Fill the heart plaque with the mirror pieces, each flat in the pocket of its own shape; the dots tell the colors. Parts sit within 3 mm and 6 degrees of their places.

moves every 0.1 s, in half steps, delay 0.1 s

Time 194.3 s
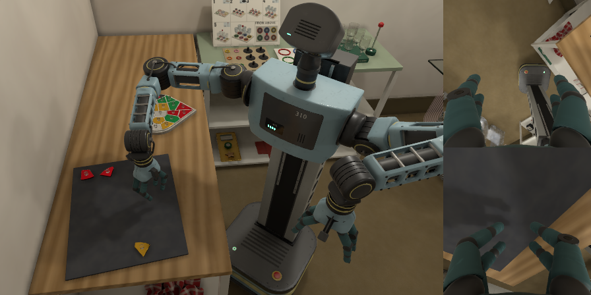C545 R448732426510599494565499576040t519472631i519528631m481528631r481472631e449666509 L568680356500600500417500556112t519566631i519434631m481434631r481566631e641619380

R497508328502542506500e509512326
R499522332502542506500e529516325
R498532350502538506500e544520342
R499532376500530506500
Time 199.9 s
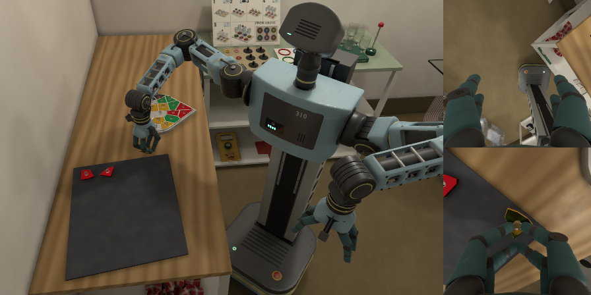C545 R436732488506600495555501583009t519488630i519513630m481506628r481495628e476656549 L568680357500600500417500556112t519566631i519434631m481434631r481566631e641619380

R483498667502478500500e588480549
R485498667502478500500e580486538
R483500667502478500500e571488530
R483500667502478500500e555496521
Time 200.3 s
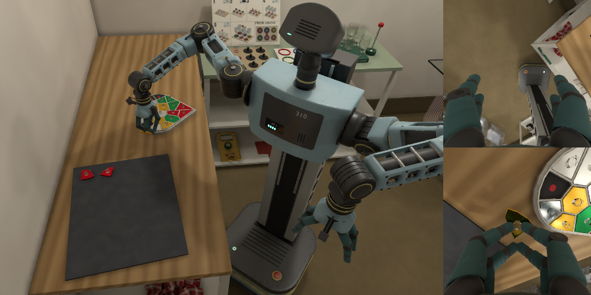C545 R433732513506600496545501589009t519488630i519513630m481506628r481495628e488653556 L568680357500600500417500556112t519566631i519434631m481434631r481566631e641619380

R483498667502478500500e547500517
R483498667502478500500
R483498667502478502500
R483500665502478502500
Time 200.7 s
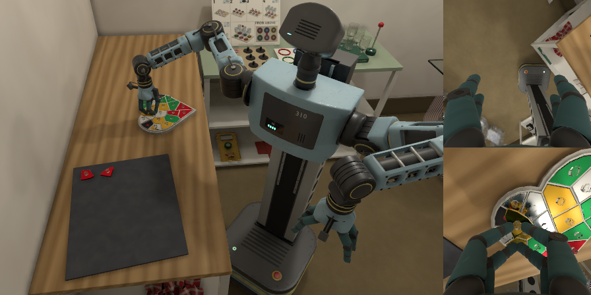C545 R430732545507600497532501595009t519488630i519513630m481506628r481495628e497653559 L568680357500600500417500556112t519566631i519434631m481434631r481566631e641619380

R481506661502478502500e492520500
R484514653502480500500e478526495
R485520629502484500500e470534492
R489524602504486502500
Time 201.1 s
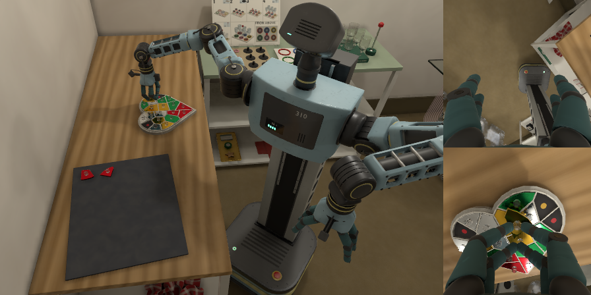C545 R427734569508600497521502598009t519488630i519513630m481506628r481495628e496656559 L568680357500600500417500556112t519566631i519434631m481434631r481566631e641619380

R492524568
R496520538504494502500
R499514516
R500510506
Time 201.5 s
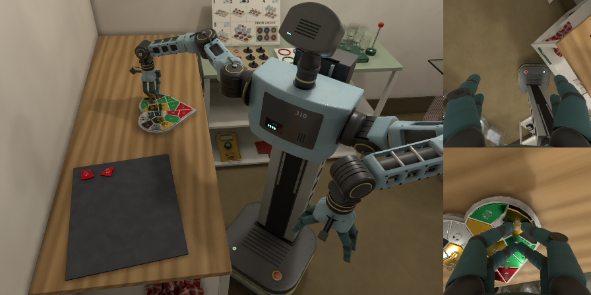C545 R426738581507600498516501599009t519488630i519513630m481506628r481495628e491661558 L568680357500600500417500556112t519566631i519434631m481434631r481566631e641619380

hold
R500502500
hold
hold
hold
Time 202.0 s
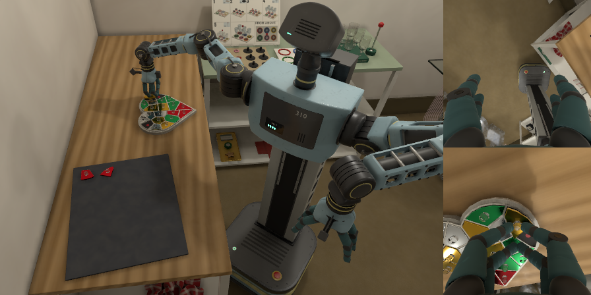C545 R425739581507600499515500599009t519488630i519513630m481506628r481495628e491662558 L568680357500600500417500556112t519566631i519434631m481434631r481566631e641619380

hold
hold
R504498498
R504498496
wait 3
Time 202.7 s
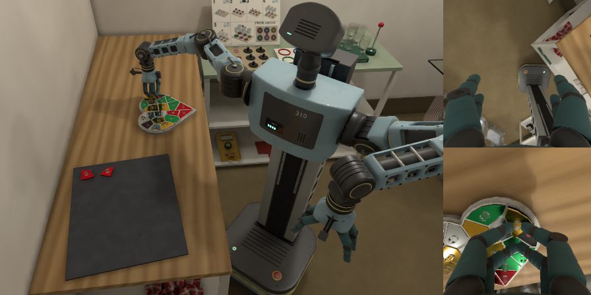C545 R426739580507600499515500599009t519488630i519513630m481506628r481495628e491661558 L568680357500600500417500556112t519566631i519434631m481434631r481566631e641619380

R502502500500502500500
R502508500
R502510500500502500500
R502512500
R502510500
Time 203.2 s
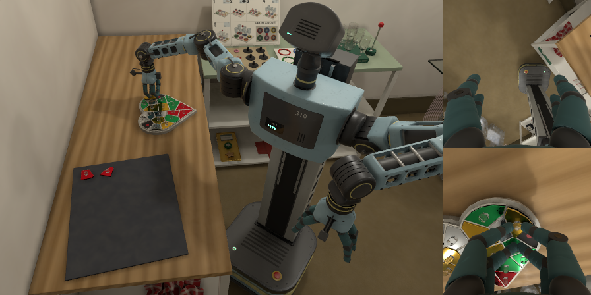C545 R426741580507600499517500599009t519488630i519513630m481506628r481495628e491662558 L568680357500600500417500556112t519566631i519434631m481434631r481566631e641619380

R502510500
hold
hold
hold
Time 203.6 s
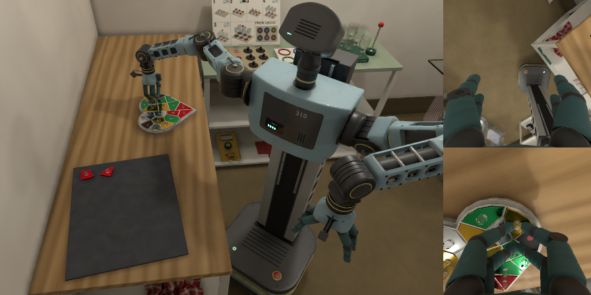C545 R426742580507600499517500599009t519488630i519513630m481506628r481495628e490663557 L568680357500600500417500556112t519566631i519434631m481434631r481566631e641619380

Rt500505498i500490496m500495497r500505497
R502496500t500501500i500501500m500499500r500499500
R502492500t500498500i500502500m500502500r500498500
R502488498t500496500i500504500m500504500r500496500
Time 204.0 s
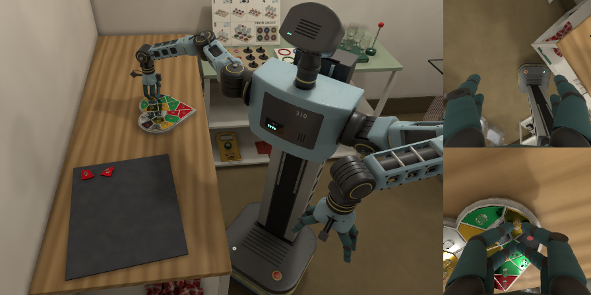C545 R426742580507600499517500599012t519487630i519515631m481507628r481493628e490662557 L568680357500600500417500556112t519566631i519434631m481434631r481566631e641619380

R502482498t500489500i500510500m500513501r500488501
R502474498t500485500i500514500m500518502r500482502
R500468496500502500500t500489500i500511500m500516502r500484502
R499466488500504500500t500495501m500511502r500489502
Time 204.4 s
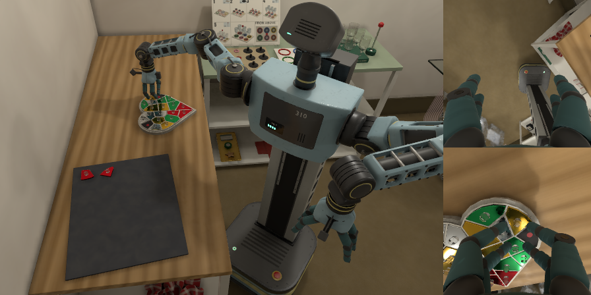C545 R426739580507600499517500599034t519474630i519525631m481520630r481480630e491661558 L568680357500600500417500556112t519566631i519434631m481434631r481566631e641619380

R492468466500510500500i500502500r500494501
R483474437500516500500m500503501
R469482402500524500500m500502500r500498500e486490495
R459486376498530500500e475492489
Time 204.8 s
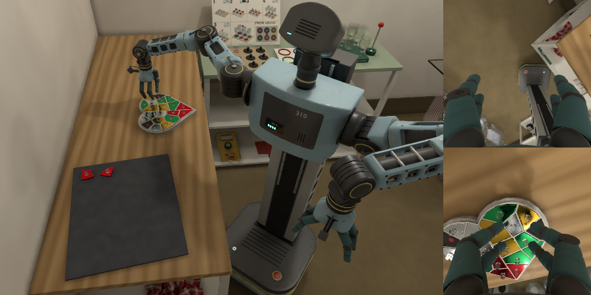C545 R423734571507600499525500597040t519472631i519528631m481528631r481472631e491657558 L568680357500600500417500556112t519566631i519434631m481434631r481566631e641619380

R452490355498534500500e465498484
R450494343498538500500
R448494339500540500500
R448496339500540500500
